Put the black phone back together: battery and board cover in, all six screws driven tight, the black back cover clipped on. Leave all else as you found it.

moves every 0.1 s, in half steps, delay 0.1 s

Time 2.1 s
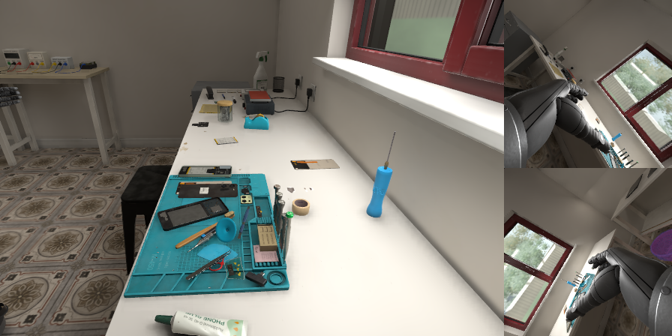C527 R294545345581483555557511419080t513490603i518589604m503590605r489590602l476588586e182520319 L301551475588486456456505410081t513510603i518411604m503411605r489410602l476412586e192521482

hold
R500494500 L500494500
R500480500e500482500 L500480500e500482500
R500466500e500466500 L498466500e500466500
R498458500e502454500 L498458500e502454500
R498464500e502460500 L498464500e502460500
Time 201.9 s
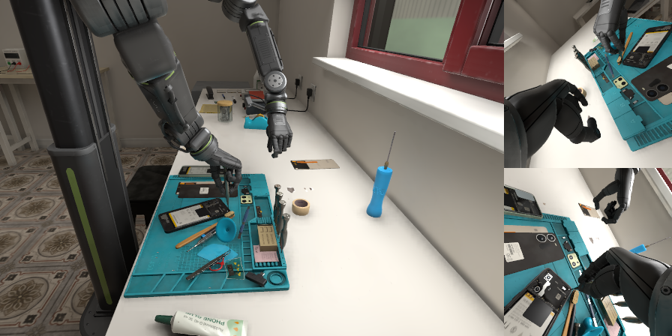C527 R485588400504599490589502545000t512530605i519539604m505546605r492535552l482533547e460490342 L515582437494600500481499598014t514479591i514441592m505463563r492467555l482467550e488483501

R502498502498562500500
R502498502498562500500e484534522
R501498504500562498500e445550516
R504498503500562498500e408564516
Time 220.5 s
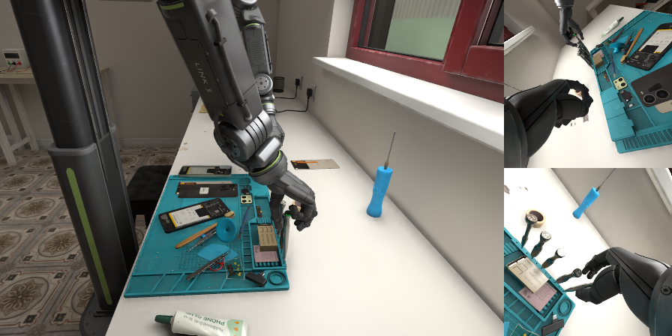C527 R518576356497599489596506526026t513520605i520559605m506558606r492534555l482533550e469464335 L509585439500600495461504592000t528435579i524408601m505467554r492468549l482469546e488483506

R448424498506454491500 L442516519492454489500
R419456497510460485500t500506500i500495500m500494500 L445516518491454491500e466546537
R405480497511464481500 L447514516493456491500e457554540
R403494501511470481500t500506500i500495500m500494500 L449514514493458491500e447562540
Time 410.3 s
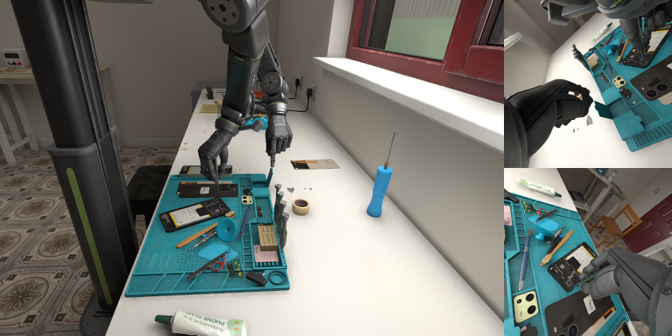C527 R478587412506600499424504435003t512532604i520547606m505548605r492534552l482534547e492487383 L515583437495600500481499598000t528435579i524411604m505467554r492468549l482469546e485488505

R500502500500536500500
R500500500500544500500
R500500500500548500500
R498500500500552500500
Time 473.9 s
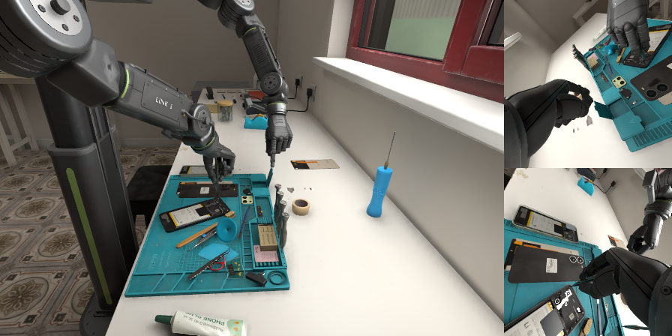C527 R478588411498600497558504582003t512532604i520547606m505548605r492534552l482534547e434501341 L515583437494600500481499598000t528435579i524411604m505467554r492468549l482469546e485489505

R498500502500528498500
R498500502500528498500
R498500500498528500500
R498500502498528500500
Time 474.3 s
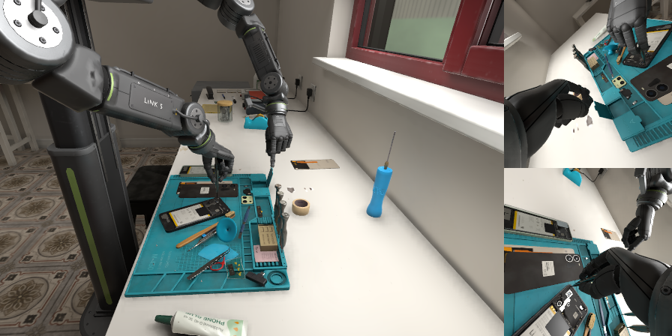C527 R478588412498600498570503572003t512532604i520547606m505548605r492534552l482534547e427504343 L515583437494600500481499598000t528435579i524411604m505467554r492468549l482469546e485489505

R498500502498530500500
R498498502500530500500
R498500502500530500500
R498500502500530500500
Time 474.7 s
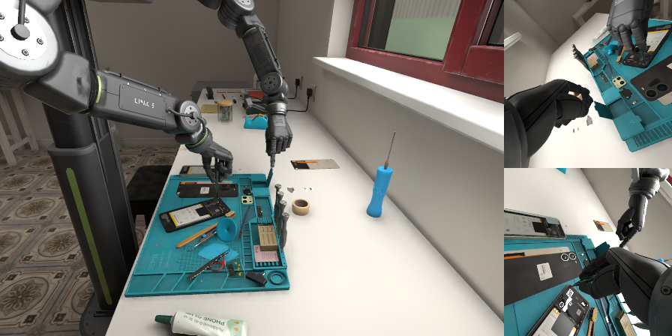C527 R478588412497600498580504559003t512532604i520547606m505548605r492534552l482534547e420507347 L515583437494600500481499598000t528435579i524411604m505467554r492468549l482469546e485489505

R498500502500532500500
R498500502498532498500
R498500502498532498500
R498500502498530500500
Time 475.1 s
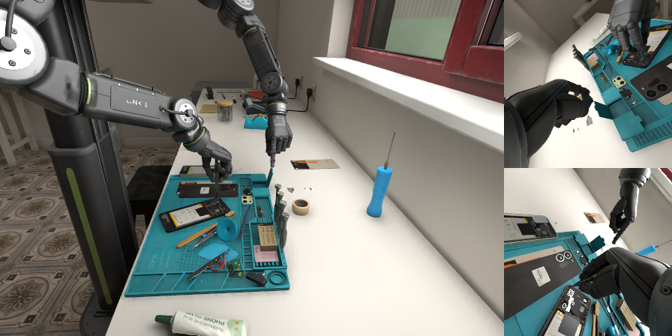C527 R478588412497600498590504544003t512532604i520547606m505548605r492534552l482534547e413510352 L515583437494600500481499598000t528435579i524411604m505467554r492468549l482469546e485489505

R498500502500526500500
R498500502500522500500
hold
hold
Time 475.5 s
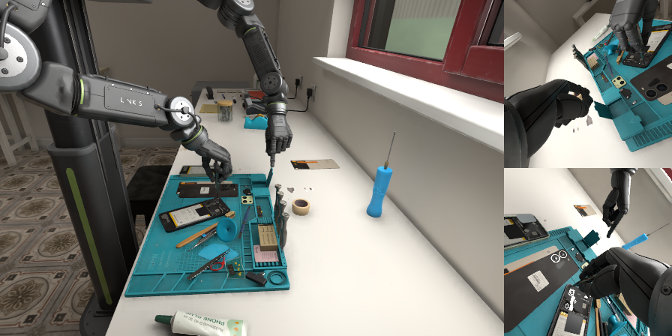C527 R478588412496600499595504531003t512532604i520547606m505548605r492534552l482534547e408512357 L515583437494600500481499598000t528435579i524411604m505467554r492468549l482469546e485489505

hold
hold
hold
hold
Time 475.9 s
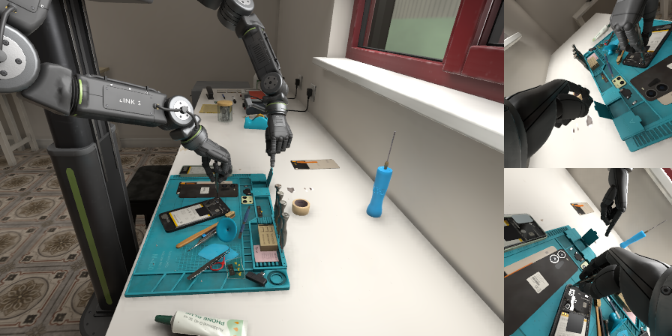C527 R478588412496600499596504529003t512532604i520547606m505548605r492534552l482534547e408512357 L515583437494600500481499598000t528435579i524411604m505467554r492468549l482469546e485489505

hold
hold
hold
hold
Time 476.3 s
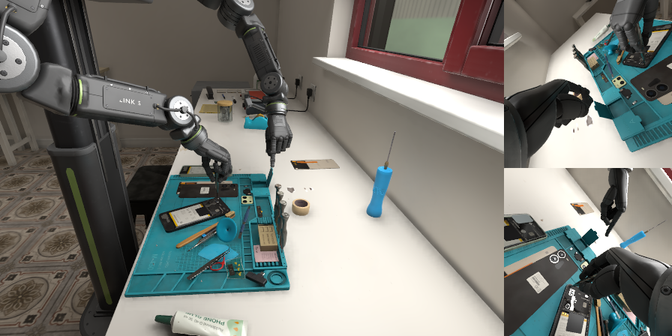C527 R478588412496600499596504529003t512532604i520547606m505548605r492534552l482534547e408512357 L515583437494600500481499598000t528435579i524411604m505467554r492468549l482469546e485489505

hold
hold
hold
R500498502
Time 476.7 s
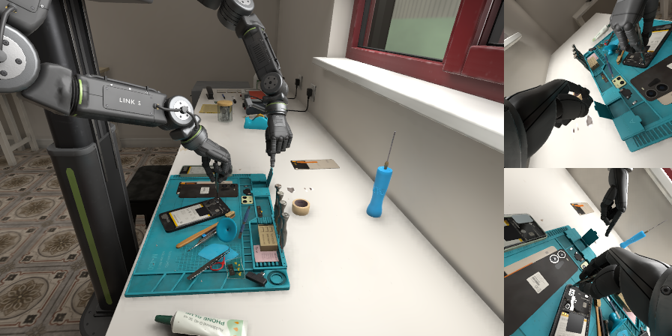C527 R478588412496600499596504529003t512532604i520547606m505548605r492534552l482534547e408512357 L515583437494600500481499598000t528435579i524411604m505467554r492468549l482469546e485489505

R500496502
R500494500
R500494500
hold
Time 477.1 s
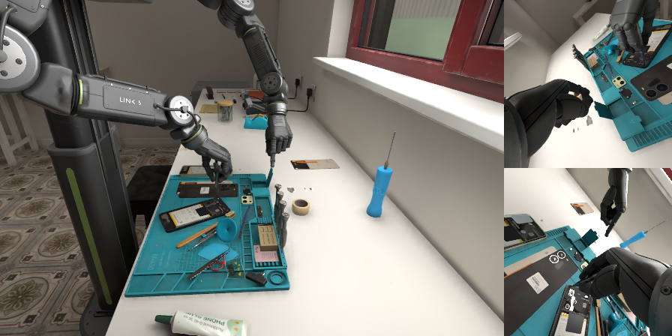C527 R478587412496600499596504529003t512532604i520547606m505548605r492534552l482534547e408512357 L515583437494600500481499598000t528435579i524411604m505467554r492468549l482469546e485489505

R500496500
R498496500
R498494502e505498495
R498492502e505498495
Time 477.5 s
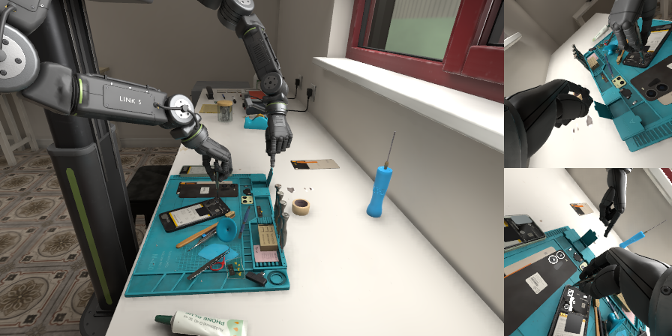C527 R478587411496600499596504529003t512532604i520547606m505548605r492534552l482534547e408511357 L515583437494600500481499598000t528435579i524411604m505467554r492468549l482469546e485489505

R498492502e505498495
R498492502e503498496
Re502498498
hold
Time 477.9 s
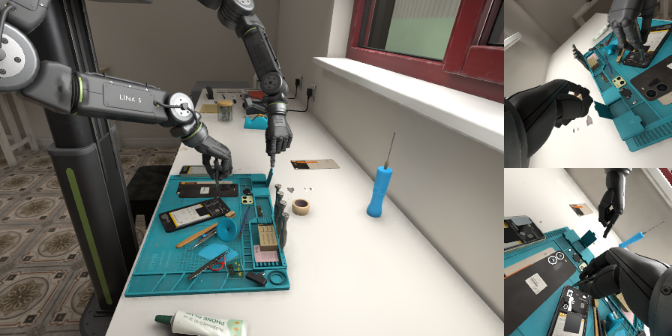C527 R478586412496600499596504529003t512532604i520547606m505548605r492534552l482534547e409511356 L515583437494600500481499598000t528435579i524411604m505467554r492468549l482469546e485489505

hold
hold
hold
hold
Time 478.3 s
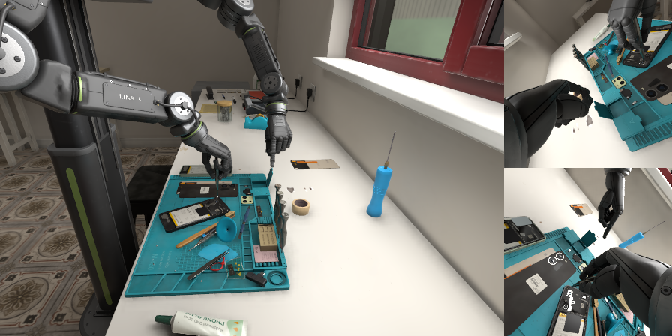C527 R478585412496600499596504529003t512532604i520547606m505548605r492534552l482534547e409511356 L515583437494600500481499598000t528435579i524411604m505467554r492468549l482469546e485489505

hold
hold
R498498502500486500500
R498498502500470500500
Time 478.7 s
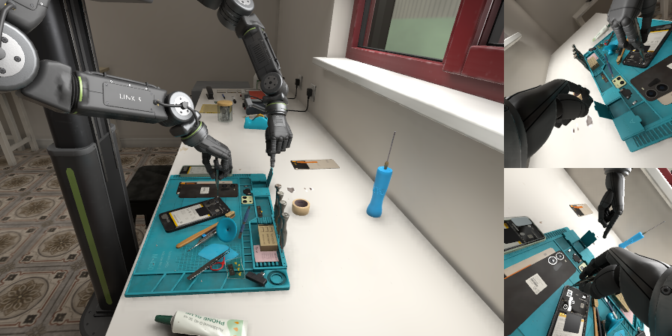C527 R478585412496600499595504530003t512532604i520547606m505548605r492534552l482534547e409511356 L515583437494600500481499598000t528435579i524411604m505467554r492468549l482469546e485489505

R498498500500456500500
R500498500500448500500
R500498500500444500500
R500498500500438500500
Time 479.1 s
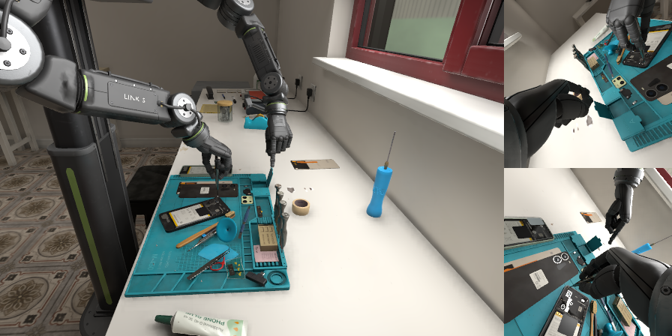C527 R478585412497600498586504551003t512532604i520547606m505548605r492534552l482534547e418507348 L515583437494600500481499598000t528435579i524411604m505467554r492468549l482469546e485489505

R498498500500430500500
R498498498500424500500
R498498498502416500500
R498498498502408502500
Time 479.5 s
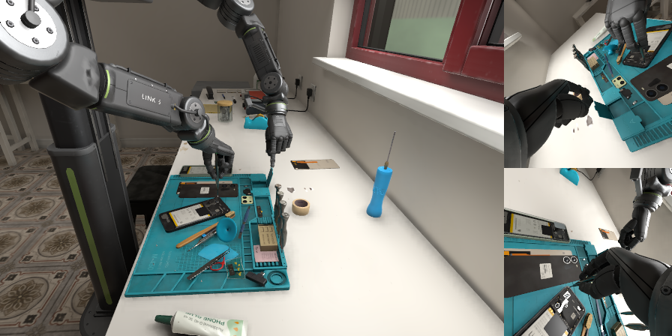C527 R478585412499600496560504580003t512532604i520547606m505548605r492534552l482534547e435500340 L515583437495600500481499598000t528435579i524411604m505467554r492468549l482469546e485489505

R498496498502400502500
R501496494500396502500
R504498488498390500500
R506496489498386498500
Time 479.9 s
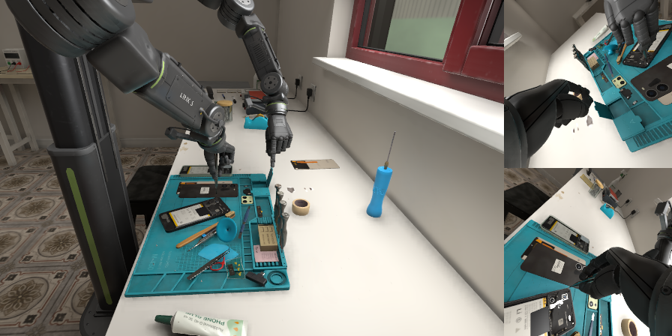C527 R477585413500600497509503600003t512532604i520547606m505548605r492534552l482534547e461489341 L515583437495600500481499598000t528435579i524411604m505467554r492468549l482469546e485489505

R505494495500380500500
R501492504502376502500
R499492506502376502500
R499494506502376502500e558510570
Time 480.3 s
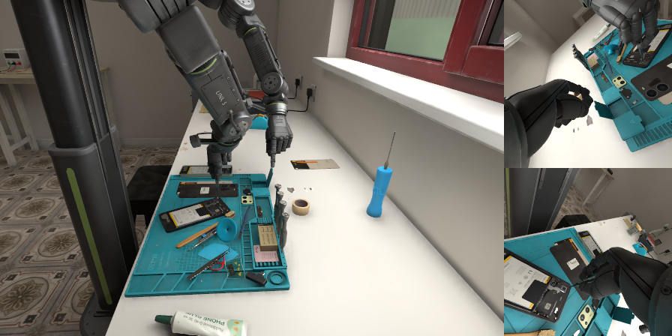C527 R478585411503600497447504585003t512532604i520547606m505548605r492534552l482534547e472487349 L515583437495600500481499598000t528435579i524411604m505467554r492468549l482469546e485488505

R499496506500380502500
R499496506500384502500
R499496504498390500500
R497496504498396500500e545500572
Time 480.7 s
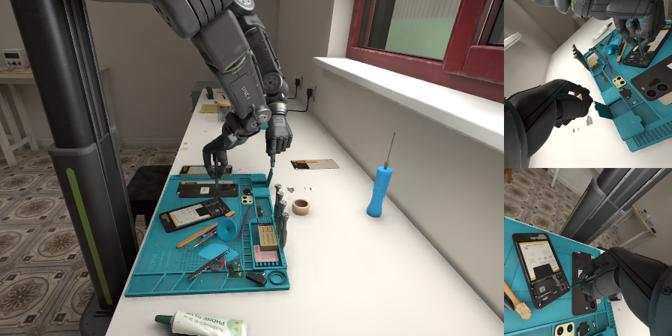C527 R478585411504600500406503535003t512532604i520547606m505548605r492534552l482534547e480489359 L515583437494600500481499598000t528435579i524411604m505467554r492468549l482469546e485488505

R498496502498402500500
R498496502498410500500
R499498504498418500500
R499498504500426500500
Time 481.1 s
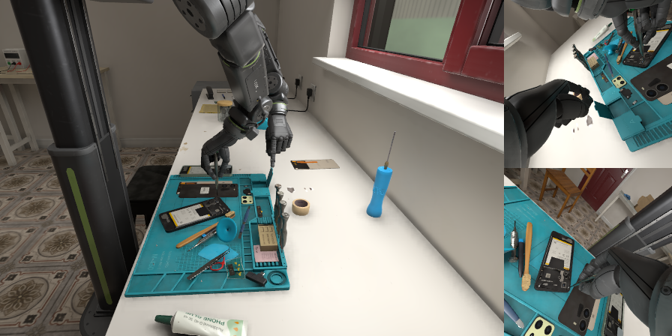C527 R478584411504600501402504482003t512532604i520547606m505548605r492534552l482534547e486488369 L515583437495600500481499598000t528435579i524411604m505467554r492468549l482469546e485488505

R497498504500434500500
R498498502500440500500e518494539
R498498502498446500500
R500498502498452500500
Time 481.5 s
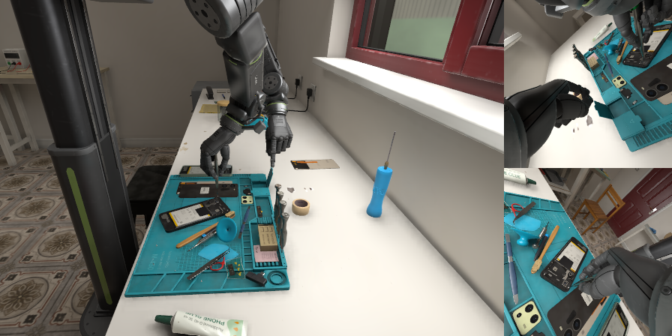C527 R478584412503600503415504448003t512532604i520547606m505548605r492534552l482534547e489488375 L515583437494600500481499598000t528435579i524411604m505467554r492468549l482469546e485488505

R498498500498466500500
hold
hold
hold
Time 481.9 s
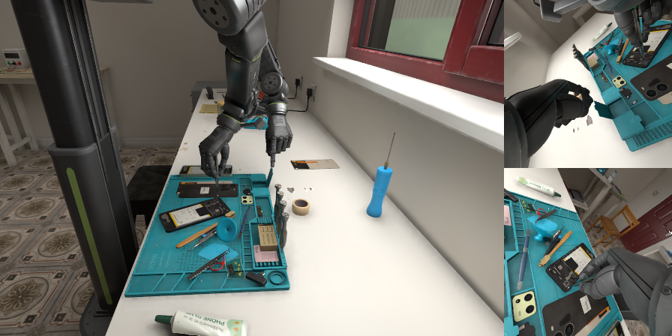C527 R478584412502600503426504433003t512532604i520547606m505548605r492534552l482534547e490487378 L515583437494600500481499598000t528435579i524411604m505467554r492468549l482469546e485488505

hold
hold
hold
B500500501
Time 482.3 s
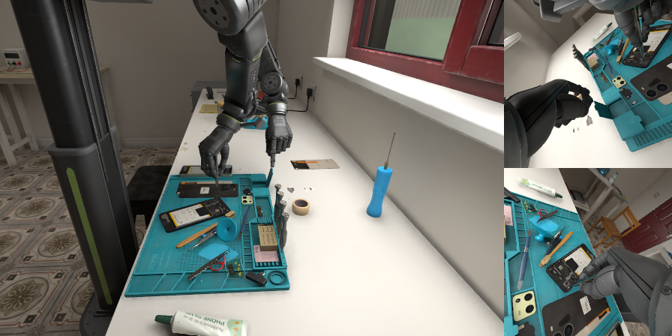C527 R478584412502600503426504433003t512532604i520547606m505548605r492534552l482534547e490487378 L515583437494600500481499598000t528435579i524411604m505467554r492468549l482469546e485488505

R498498498500502500500 B499500503
R499498494500504500500 B498500507
R500498488500506500500 B496500510
R501498484500506500500 B495501513
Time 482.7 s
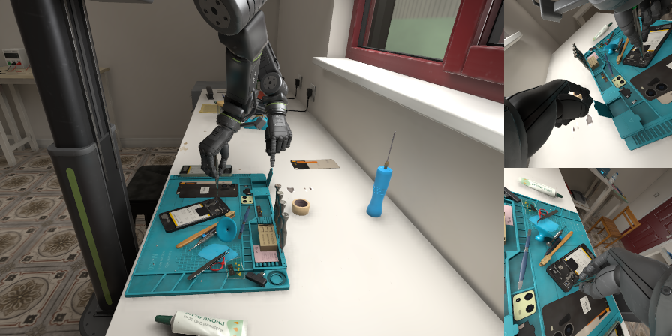C527 R479584412502600503426504432003t512532604i520547606m505548605r492534552l482534547e490487378 L515583438494600500480499598000t528435579i524411604m505467554r492468549l482469546e484488506

R501500480500508500500 B494501516
R501500478500508500500 B494501519
R502500474500510500500 B494500521
R502498472500512500500 B493500522
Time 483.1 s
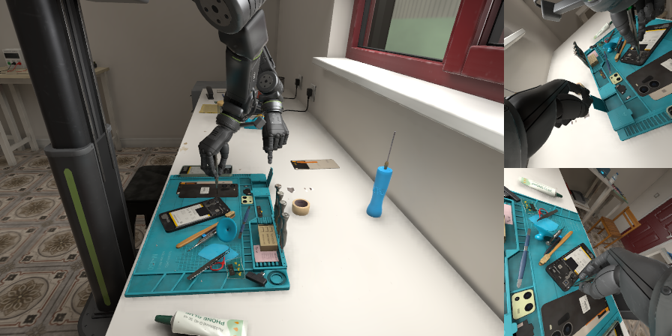C527 R478584413502600503427504432003t512532604i520547606m505548605r492534552l482534547e491487379 L513583444495600500475499597000t528435579i524411604m505467554r492468549l482469546e478488511

R503498470500512500500 B492501523
R503498468500512500500 B492501523
R501498470500512500500 B493501522
R502498472500512500500 B493500521
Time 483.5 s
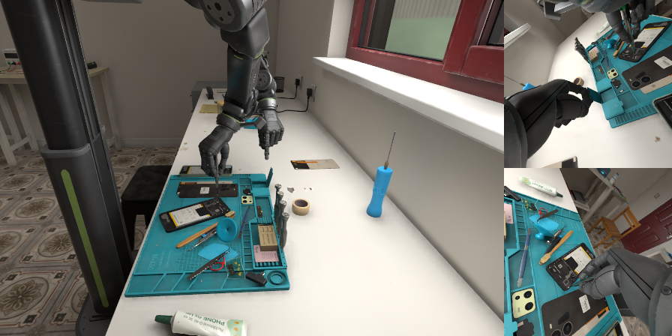C527 R478584413502600503427504432003t512532604i520547606m505548605r492534552l482534547e491486380 L510583451495600499469499595000t528435579i524411604m505467554r492468549l482469546e470488515

R502500472500510500500 B493501520
R504500474500510500500 B494500518
R501500478500508500500 B495500515
R501498484 B496500512
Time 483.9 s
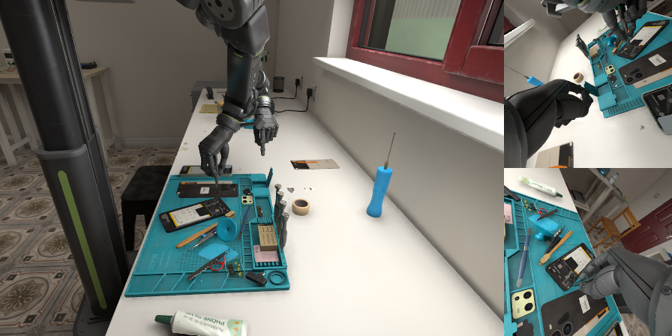C527 R478584412502600503426504432003t512532604i520547606m505548605r492534552l482534547e491485381 L507583457495600499464499593000t528435579i524411604m505467554r492468549l482469546e464488518

R500498486500504500500 B497501509
R499498492 B499501505
R499498496498502498500
hold
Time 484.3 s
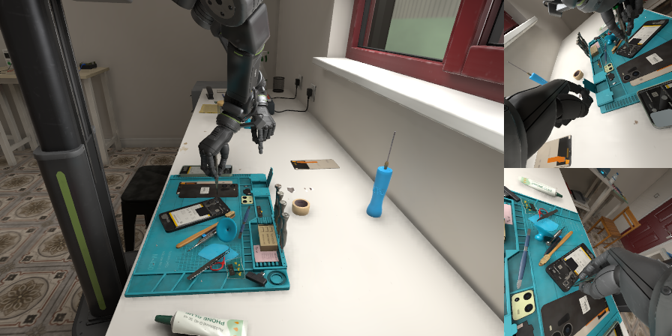C527 R478584412502600503426504432003t512532604i520547606m505548605r492534552l482534547e492484381 L505583459495600499462499592000t528435579i524411604m505467554r492468549l482469546e462489520

hold
R498498500500500500500
hold
hold
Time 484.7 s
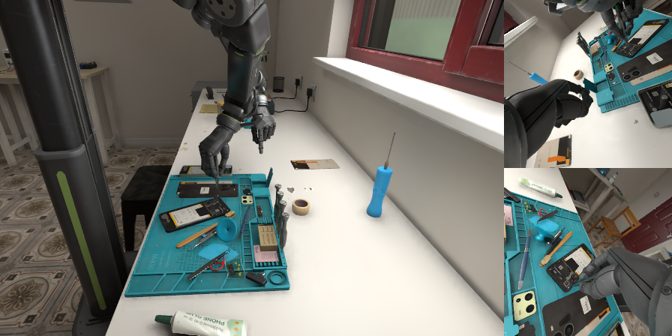C527 R479584412503600503426504433003t512532604i520547606m505548605r492534552l482534547e492484381 L506583459495600499462499592000t528435579i524411604m505467554r492468549l482469546e462488520

hold
hold
Re510490514
Re516482525
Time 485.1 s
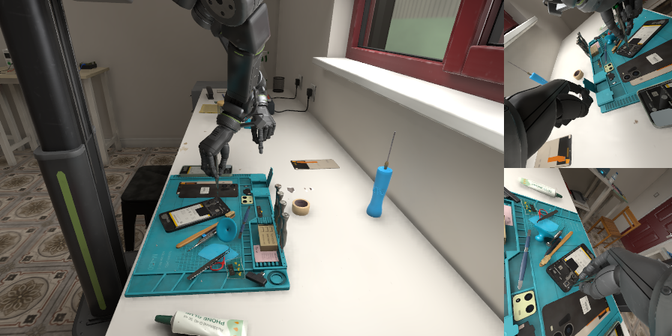C527 R479584412502600503426504433003t512532604i520547606m505548605r492534552l482534547e492484381 L506583459495600499462499592000t528435579i524411604m505467554r492468549l482469546e462488520

hold
hold
hold
hold
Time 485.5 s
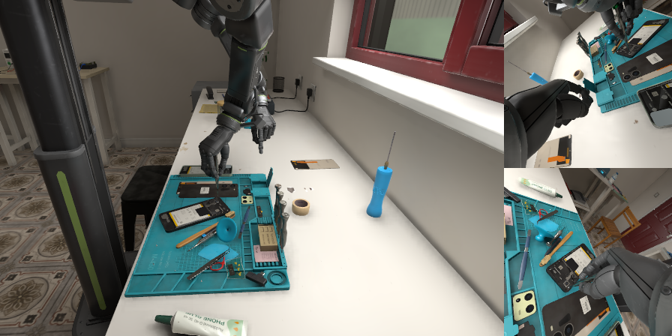C527 R479584412502600503426504433003t512532604i520547606m505548605r492534552l482534547e494482384 L506583459495600499462499592000t528435579i524411604m505467554r492468549l482469546e462488520

Re505496509
Re510490516
Re514482527
Re515480531
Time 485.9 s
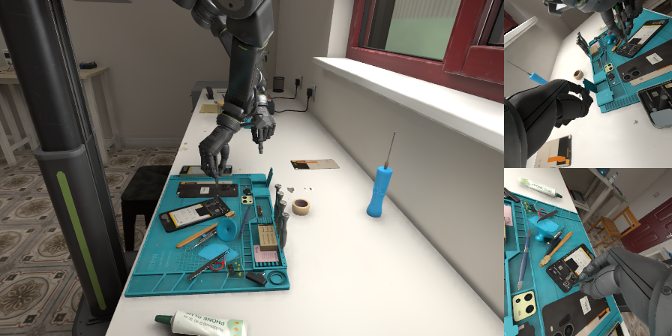C527 R479584412502600503426504433003t512532604i520547606m505548605r492534552l482534547e495481385 L505583459495600499462499592000t528435579i524411604m505467554r492468549l482469546e462488520

hold
hold
hold
hold
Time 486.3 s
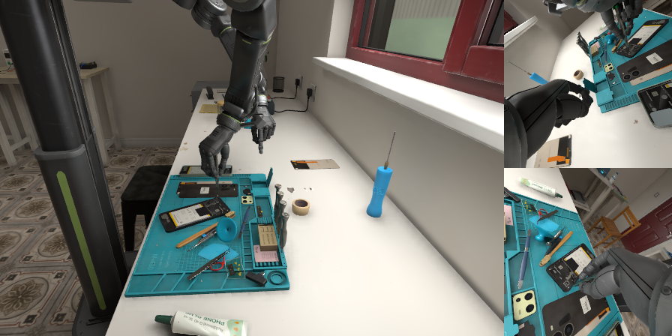C527 R479584412502600503426504433003t512532604i520547606m505548605r492534552l482534547e496479388 L505583459495600499462499592000t528435579i524411604m505467554r492468549l482469546e462488520

R498500500500498500500 L497498495
R498500500500496500500e496506497 L498498489
R498502502500492500500e495512495 L497498479
R498504502500488500500e493514495 L497498469
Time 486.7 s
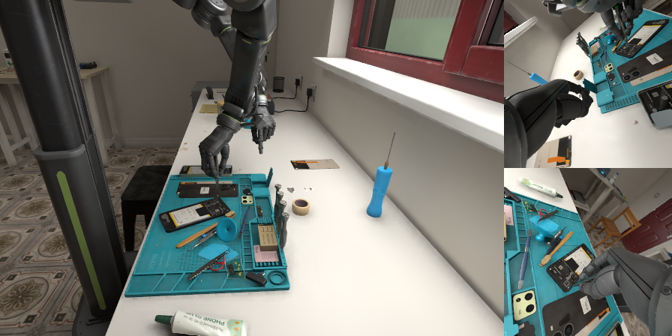C527 R479584412502600503427504432003t512532604i520547606m505548605r492534552l482534547e496479388 L505583458495600499462499592000t528435579i524411604m505467554r492468549l482469546e462488518

R498504502500484500500 L498498461
R498504500500482500500e492514499 L498498459
R498506502500482500500 L499498457e499510467
R498506502500484500500e492516497 L498498461e496514471
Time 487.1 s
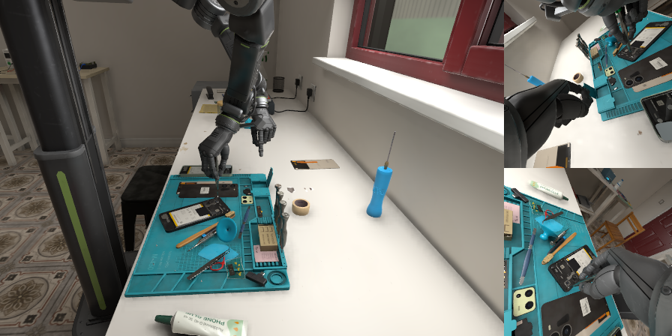C527 R478585412502600503433503426003t512532604i520547606m505548605r492534552l482534547e495481387 L505583452494600499462499592000t528435579i524411604m505467554r492468549l482469546e463489513

R498504502500488500500 L497498467e493514479
R498502500500492500500 L496498477e494512485
L496498485
R498500502
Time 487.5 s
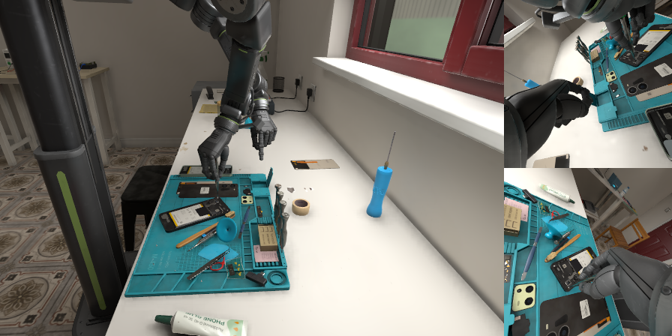C527 R478586412501600503438503421003t512532604i520547606m505548605r492534552l482534547e494483387 L505583447494600499462499592000t528435579i524411604m505467554r492468549l482469546e463491510

R498500502500498500500
hold
R498498502
hold
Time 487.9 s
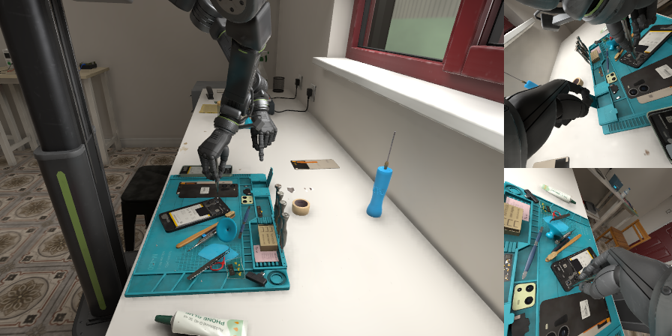C527 R478586412501600503439503421003t512532604i520547606m505548605r492534552l482534547e494483388 L506583446495600499462499592000t528435579i524411604m505467554r492468549l482469546e463491510

hold
hold
R498500502
hold
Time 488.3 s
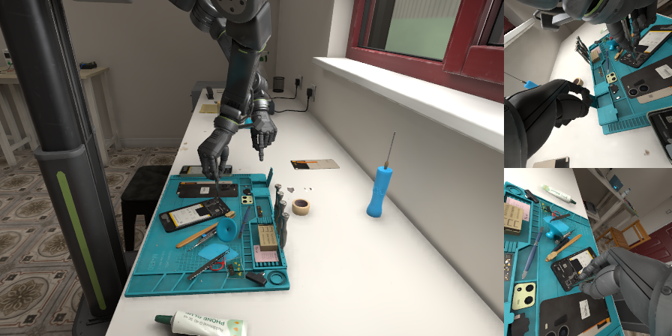C527 R478586412501600503439503421003t512532604i520547606m505548605r492534552l482534547e494483388 L506583446495600499462499592000t528435579i524411604m505467554r492468549l482469546e462491510

hold
hold
hold
hold
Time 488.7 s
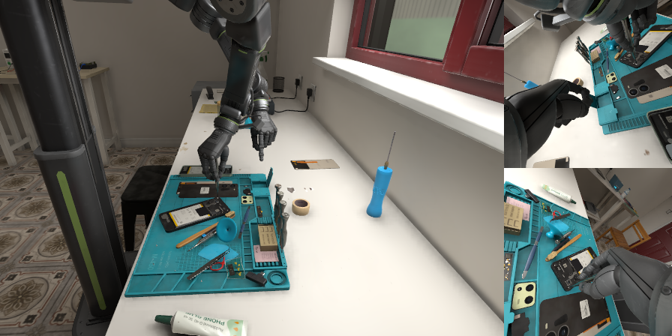C527 R478586412501600503439503421003t512532604i520547606m505548605r492534552l482534547e494483388 L506583446495600499462499592000t528435579i524411604m505467554r492468549l482469546e462491510

hold
hold
R498502502
R498506502
